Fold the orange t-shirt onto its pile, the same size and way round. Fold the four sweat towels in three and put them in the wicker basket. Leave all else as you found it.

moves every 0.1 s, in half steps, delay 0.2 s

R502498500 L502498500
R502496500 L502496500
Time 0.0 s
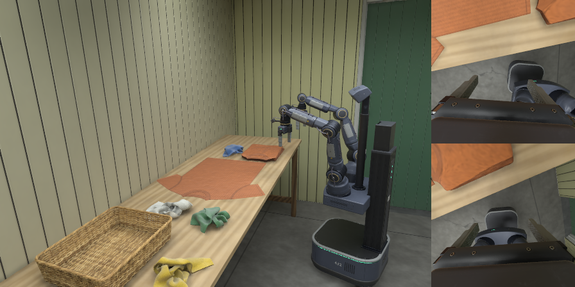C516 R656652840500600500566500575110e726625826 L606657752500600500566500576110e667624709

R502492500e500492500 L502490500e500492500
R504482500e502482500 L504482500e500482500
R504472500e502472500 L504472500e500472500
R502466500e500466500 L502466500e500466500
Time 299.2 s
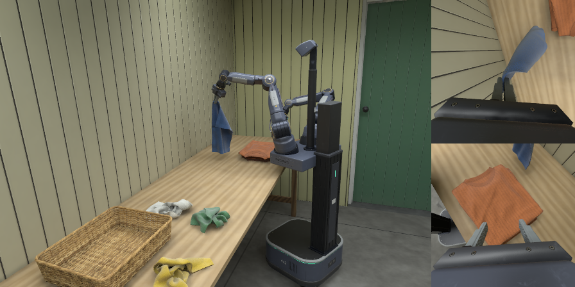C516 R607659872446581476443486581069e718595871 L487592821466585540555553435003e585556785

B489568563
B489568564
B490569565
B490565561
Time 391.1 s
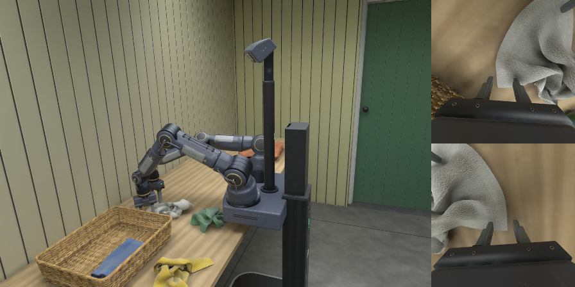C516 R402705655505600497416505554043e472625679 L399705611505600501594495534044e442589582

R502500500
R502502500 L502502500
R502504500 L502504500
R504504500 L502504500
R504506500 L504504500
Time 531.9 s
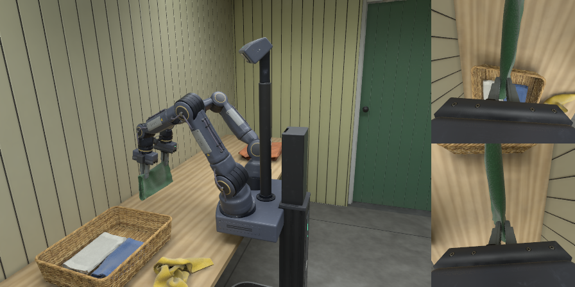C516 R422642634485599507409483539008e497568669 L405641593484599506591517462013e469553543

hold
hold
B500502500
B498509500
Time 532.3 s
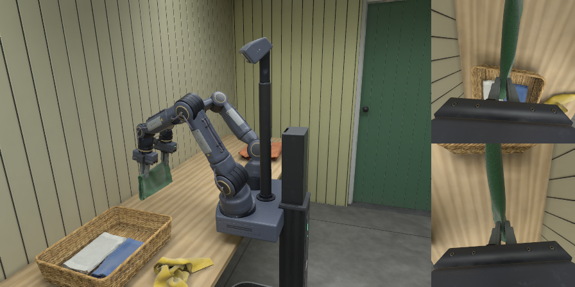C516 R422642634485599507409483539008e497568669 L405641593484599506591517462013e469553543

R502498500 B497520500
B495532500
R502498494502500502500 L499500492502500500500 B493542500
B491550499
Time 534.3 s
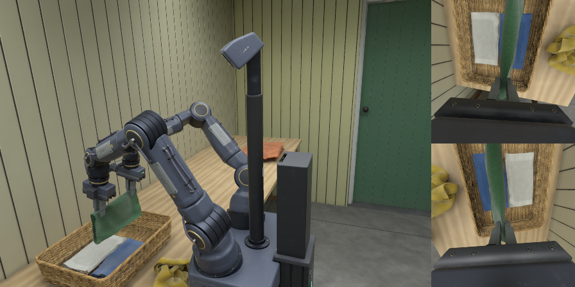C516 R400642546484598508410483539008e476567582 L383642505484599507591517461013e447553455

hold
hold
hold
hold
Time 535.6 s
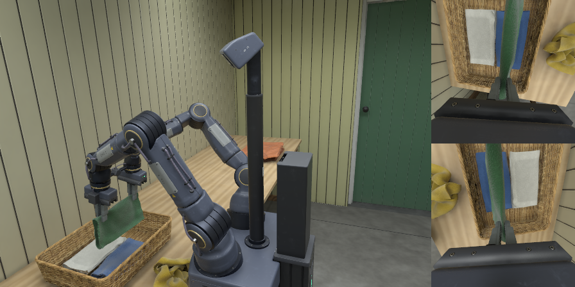C516 R402647545487599506409486539008e475569582 L385647504487599505591514461013e446553455

R518540493498500496500 L517540491498500496500
R520540493498500496500 L519540491498500496500
R520538493498500496500 L520538493498500496500
R520538493498500496500 L521538492498500496500
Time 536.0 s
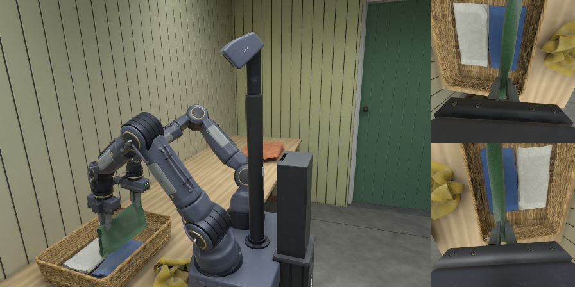C516 R405655544491599504408490539008e473571582 L388655503491599504592510461013e444554457

R521540492500500496500 L520540493500500496500
R520540495498500496500 L520540493500500496500
R518538493498500496500 L518538493498500496500
R514540495498500494500 L516540495498500496500
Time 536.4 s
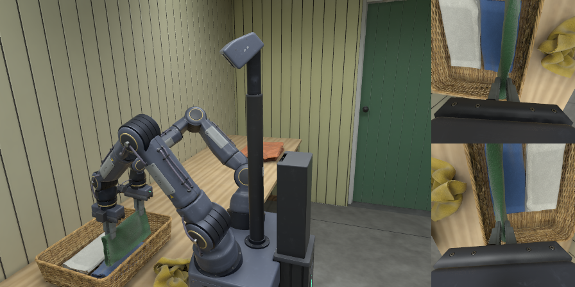C516 R409664542494600503408493539008e471573583 L391664501494600503592507462013e441556458

R508538497498500494500 L508538497498500494500
R502538500497500492500 L502538498497500492500
R494538504497500492500 L492536505497500492500
R486536507495500490500e471544510 L484536507495500492500
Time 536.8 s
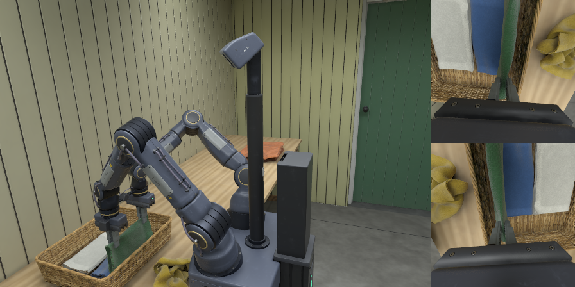C516 R411672542497600501408497539008e468576583 L394672500498600501592503461013e437558461

R481532509495500488500 L483534509495500490500
R479530510495500488500 L479530510495500488500
R477528510495500488500 L477526510495500488500
R475524512495500488500 L473524512495500490500
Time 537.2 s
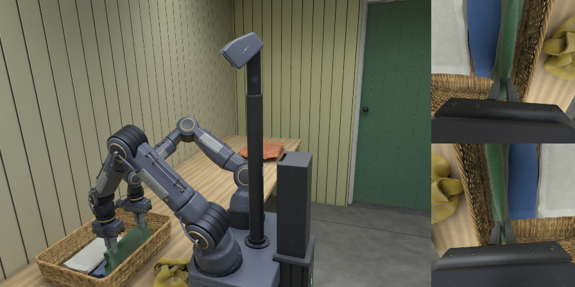C516 R407680543505600498408505539008e462584584 L390680502504600498592495462013e430564465

R473524514495500488500 L473524512495500490500
R473524514495500488500 L473524512495500488500
R475524512495500488500 L475524510495500488500
R477524510495500488500 L477524510495500488500
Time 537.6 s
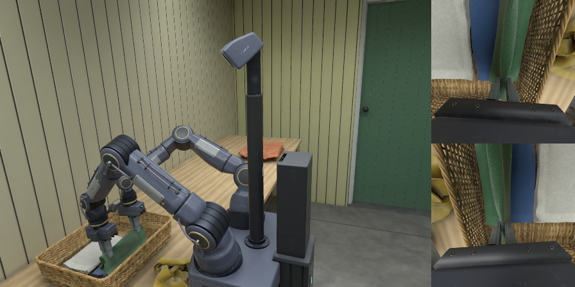C516 R402685545513599494409515539008e456593584 L384685504513599494591486462013e422573470

R480522507495500490500 L481522509495500490500
R484520507495500490500 L482520507495500490500
R486518507495500490500 L486518505497500490500
R488516505497500492500 L490516505497500492500
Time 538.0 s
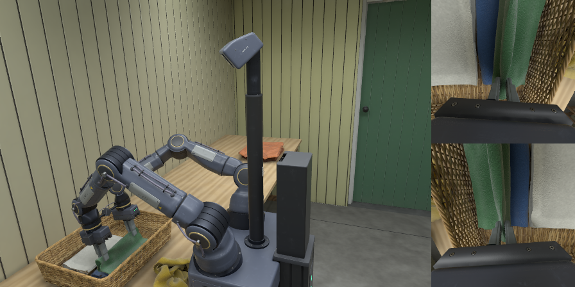C516 R396691548521597491410523538008e451602582 L379690506521597491590477462013e416582474

R492512505498500494500 L492514505498500494500
R494510504498500494500 L492510505498500496500
R496508504498500494500 L494506502498500496500
R498504500 L496504500
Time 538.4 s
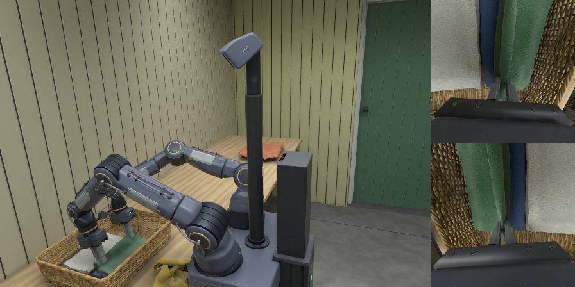C516 R394694549526596489412529537008e448609579 L377694507527596489588471463013e412589477

R500502500 L500502500
L502500500500500500500
hold
hold
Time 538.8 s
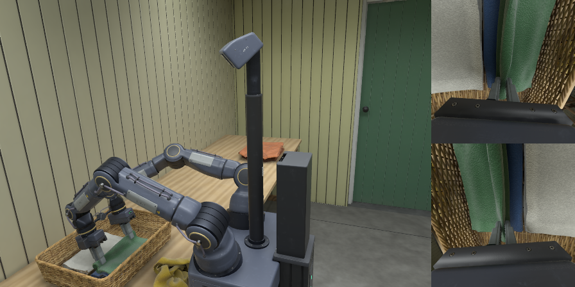C516 R393695549528595488412531537008e447612578 L376695508528595488588470463013e411592478

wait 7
R504498500500500498508
R502498500
R502498500500500500510 L500498500500500500510
R502496502 L500498500500500500505
R502496502500500500521 L500498500500500500516
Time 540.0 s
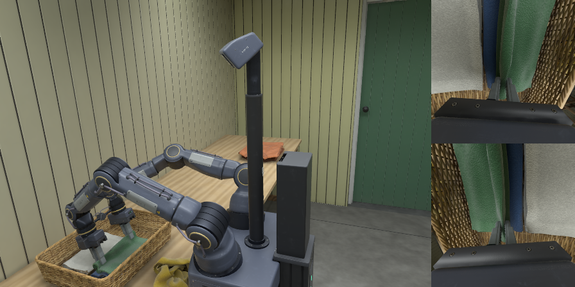C516 R393695549529595488412531537008e447612578 L376695508528595488588469463013e411592478

R500496500 L500498502
R500498500500500500511 L500498502500500500525
R500496500
R494494504500500504500 L494494502500500504500
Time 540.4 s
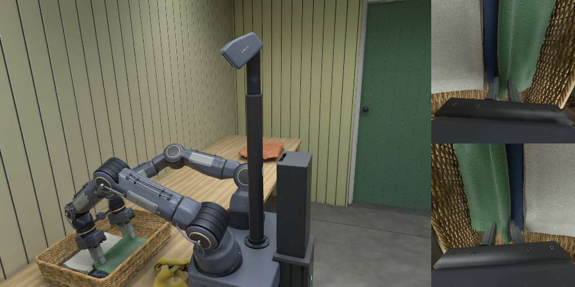C516 R393695549529595488412531537035e447612578 L375695508528595488588469463018e411593478

R475490512505498510500 L475490510503500510500
R463482517507500516500 L463482515507500516500
R473472512507500518500 L471474512507500516500
R489458509505500516500 L486462505507500516505
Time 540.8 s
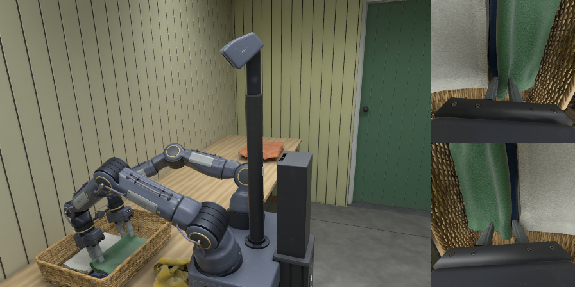C516 R389693551525596490411527537040e447612577 L372694509524596489589473463029e411593479

R500444506505500514500 L496448498505500514500
R504436506505500514503 L500438494505500514500
R506436506505500512500 L500438494505500512500
R511442507505500510500e523460516 L502440494505500510500
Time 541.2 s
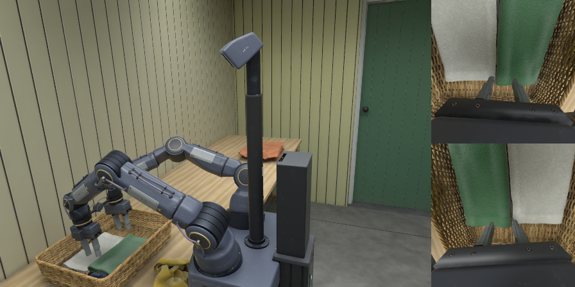C516 R386684553514599494409515538040e449604578 L368685510514599494591485462041e414586476

R517448507503500508500 L510446493503500508500
R527450508502500506503 L517448491502500506500
R535450509502500506500 L525450488502500506500
R541454507502500506500 L531454484502500506500
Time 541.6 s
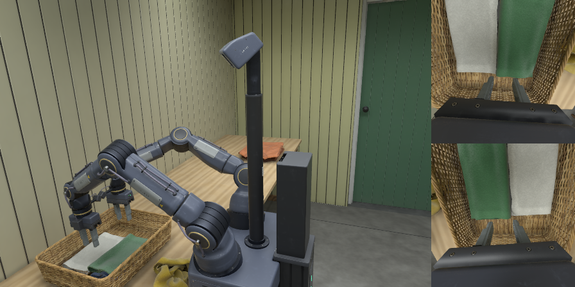C516 R388673554507600497408508538043e455594582 L369674509507600497592492461041e419577472

R547458509502500506500 L537456481502500506500
R551460508 L541456481502500506500
R553464508502500504500 L543462483502500506500
R547472507502500504500 L539470483500500504500
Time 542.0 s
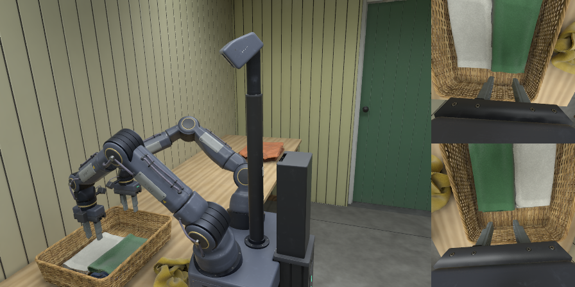C516 R397664556503600499408503539043e463583586 L375664505503600499592497461041e427567466

R537482507 L529480488500500502500
R522488504500500502500 L520486493500500502500
R512494501
hold
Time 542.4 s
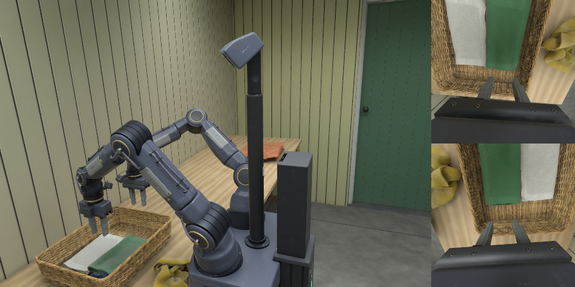C516 R405659557501600500408501539043e472576589 L382659502500600500592500461041e434560461

R502498500
hold
B498500500
B488499500
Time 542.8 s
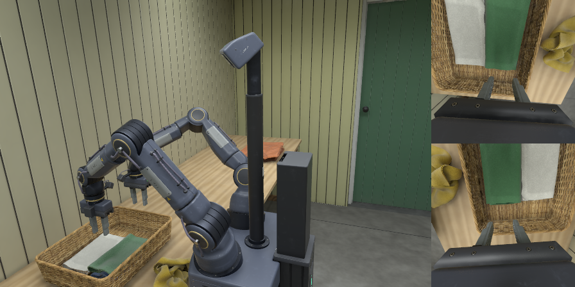C516 R406658557500600500408500539043e473574589 L382659502500600500592500461041e435560460

B473498501
B457498502
B447498502
B442497502
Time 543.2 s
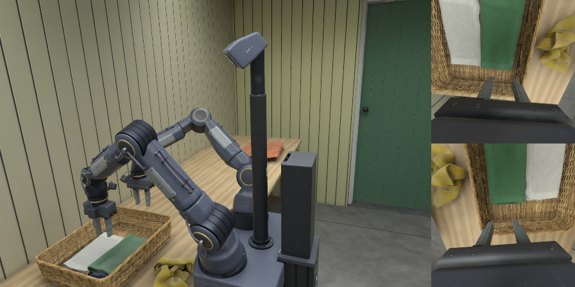C516 R412659555501600500408500538043e478574588 L389659500500600500592500461041e440560458

B443497502
B447497502
B459498501
B474498501
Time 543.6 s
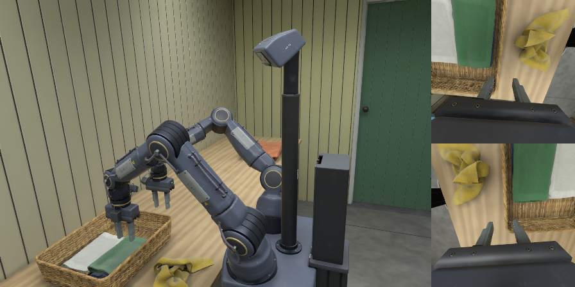C516 R435658546500600500407500538043e499574579 L412658490500600500592500462041e462560450

B489499500
hold
hold
hold
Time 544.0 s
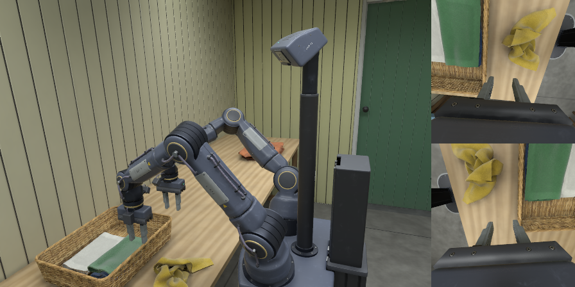C516 R444658542500600500407500538043e510575575 L421658487500600500593500462041e473560445

hold
R514498505 L517500491
R525500514 L531504484500498500500
R540500521498500502500 L546510473500496500500
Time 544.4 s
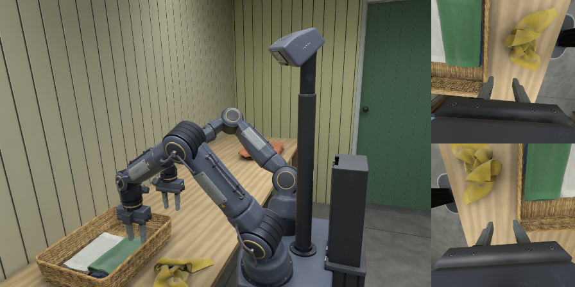C516 R443658542500600500407500538043e510574575 L420658487500600500593500462041e473560445

R550500522496502502500 L556514468500494500500
R554502520 L558520466500494500500
R553504514496502500500 L556524466500494500500
R553504506 L550530466500494500500
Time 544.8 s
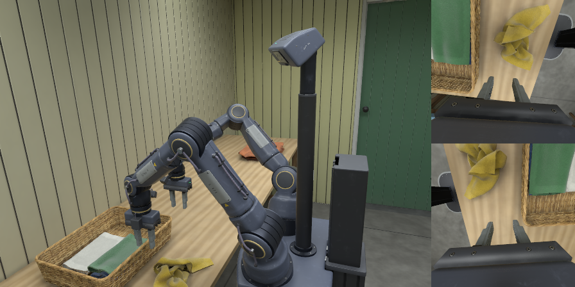C516 R451659547499600499408500538043e517571579 L430661481500600500594500465041e478557441

R552506502496500502500 L544532469500492500500
R552508496 L542540471500492500500
R552512492496500500500 L540546471500490500500
R551516488496500500500 L534552471500490500500
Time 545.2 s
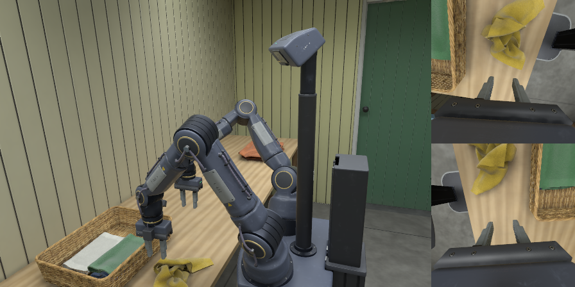C516 R462660548498600496408499539043e525567581 L439668475500600500595500470041e482555438

R549518486 L528554474500490500500
R539514487498500500500 L523544482500492500500
R527510490498500500500 L515532487
R516506495 L508516493
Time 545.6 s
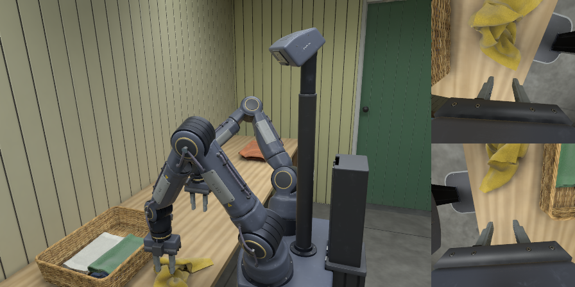C516 R472663546497600494408500539043e532564582 L446679469500600500597500476041e480556439

hold
hold
R502498500
hold
L500498500
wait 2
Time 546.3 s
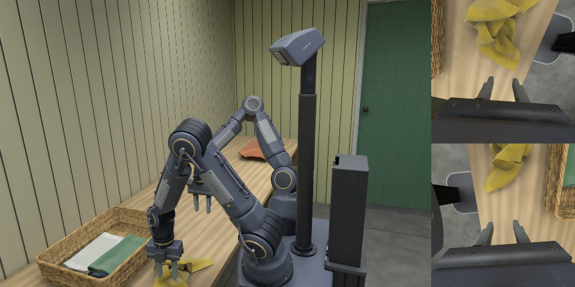C516 R474665545497600494408500539043e533563582 L447682468500600500597500477041e478557440

hold
L504500500500502500500
L506502500500506500500
L510504499500512502500
L514508499502516502500
